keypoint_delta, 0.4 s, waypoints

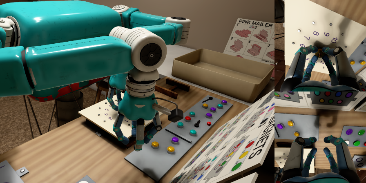R 17 322 389, 0 100 1, -99 0 -13, 31, tips 0 -22 123, 22 0 123, 0 22 123, -22 0 123. L -26 360 592, 0 100 -1, 91 0 41, 21, tips 0 16 123, 17 0 123, 0 -18 123, -17 0 123. Base. Camera 419, 3 46 89, 100 -6 0

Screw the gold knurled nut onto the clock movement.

R499500501506500499497501497i500500500m500500500r499500501 L497500499489500496515500508t500495498i494502497m499506498r506502497 B500500500
